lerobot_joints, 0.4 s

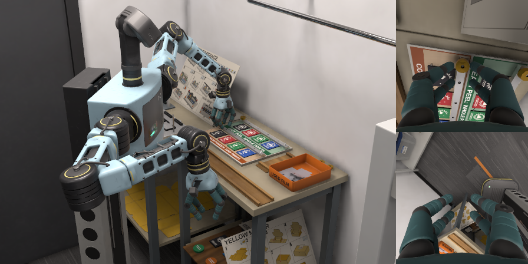R joints 89 88 -78 137 90 -91 -131, 364 -298 191, 17 0 -98, -98 0 -17, 30, tips 19 -23 131, 19 23 131, -19 23 131, -19 -23 131. L joints 31 118 -77 100 -67 46 29, 224 606 30, 1 0 -100, 60 80 0, 26, tips 19 21 131, 19 -21 131, -19 -21 131, -19 22 131. Torso joints 734. Base. Camera 636 -1456 1018, -22 87 -44, 97 24 -2
{"right_j1.pos": 89.2, "right_j2.pos": 88.0, "right_j3.pos": -78.4, "right_j4.pos": 137.0, "right_j5.pos": 90.2, "right_j6.pos": -90.8, "right_j7.pos": -131.3, "right_grip.pos": 27, "right_thumb_x.pos": 18.7, "right_thumb_y.pos": -23.1, "right_thumb_z.pos": 131.2, "right_index_x.pos": 18.6, "right_index_y.pos": 23.2, "right_index_z.pos": 130.9, "right_middle_x.pos": -18.6, "right_middle_y.pos": 22.9, "right_middle_z.pos": 131.3, "right_ring_x.pos": -18.6, "right_ring_y.pos": -22.9, "right_ring_z.pos": 131.3, "left_j1.pos": 31.2, "left_j2.pos": 117.7, "left_j3.pos": -77.4, "left_j4.pos": 100.3, "left_j5.pos": -67.1, "left_j6.pos": 46.3, "left_j7.pos": 29.4, "left_grip.pos": 23, "left_thumb_x.pos": 19.0, "left_thumb_y.pos": 21.1, "left_thumb_z.pos": 131.4, "left_index_x.pos": 18.6, "left_index_y.pos": -21.3, "left_index_z.pos": 131.1, "left_middle_x.pos": -18.6, "left_middle_y.pos": -21.2, "left_middle_z.pos": 130.8, "left_ring_x.pos": -18.6, "left_ring_y.pos": 21.8, "left_ring_z.pos": 131.3, "t1.pos": 734.2, "forward.pos": 0.0, "left.pos": 0.0, "turn_left.pos": 0.0}

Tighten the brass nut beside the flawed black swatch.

{"right_j1.pos": 89.1, "right_j2.pos": 88.0, "right_j3.pos": -78.4, "right_j4.pos": 136.9, "right_j5.pos": 90.3, "right_j6.pos": -90.7, "right_j7.pos": -131.3, "right_grip.pos": 27, "right_thumb_x.pos": 18.7, "right_thumb_y.pos": -23.0, "right_thumb_z.pos": 131.1, "right_index_x.pos": 18.6, "right_index_y.pos": 23.9, "right_index_z.pos": 131.5, "right_middle_x.pos": -18.6, "right_middle_y.pos": 22.9, "right_middle_z.pos": 131.2, "right_ring_x.pos": -18.6, "right_ring_y.pos": -23.5, "right_ring_z.pos": 130.6, "left_j1.pos": 23.5, "left_j2.pos": 119.0, "left_j3.pos": -75.1, "left_j4.pos": 98.0, "left_j5.pos": -58.7, "left_j6.pos": 39.5, "left_j7.pos": 80.5, "left_grip.pos": 23, "left_thumb_x.pos": 19.0, "left_thumb_y.pos": 21.1, "left_thumb_z.pos": 131.4, "left_index_x.pos": 18.6, "left_index_y.pos": -21.4, "left_index_z.pos": 131.1, "left_middle_x.pos": -18.6, "left_middle_y.pos": -20.6, "left_middle_z.pos": 130.7, "left_ring_x.pos": -18.6, "left_ring_y.pos": 21.8, "left_ring_z.pos": 131.3, "t1.pos": 734.3, "forward.pos": 0.0, "left.pos": 0.0, "turn_left.pos": 0.0}
